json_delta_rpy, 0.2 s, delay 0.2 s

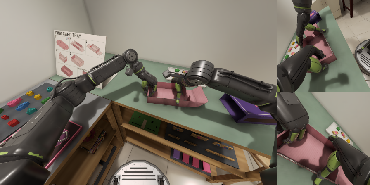R 466 -198 836, -2 2 -100, 99 -13 -2, 96, tips 14 -33 109, 21 125 111, 4 125 112, -13 123 111, -28 116 93. L 473 -57 824, -11 1 -99, 14 99 0, 2, tips 14 -37 124, 23 -54 124, 6 -54 123, -10 -44 55, -22 -42 51. Base. Head 0 45. Camera 102 -1 1204, 71 0 -71, 0 -100 0

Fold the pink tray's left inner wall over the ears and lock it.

{"right": {"position": {"x": -0.4, "y": 0.1, "z": 0.3}}, "left": {"position": {"x": -0.5, "y": -0.1, "z": -4.4}, "grip": 0.00, "thumb": {"thumb_x": 0.2, "thumb_y": 2.2, "thumb_z": 1.3}, "index": {"index_x": -0.3, "index_y": -1.6, "index_z": 1.0}}}
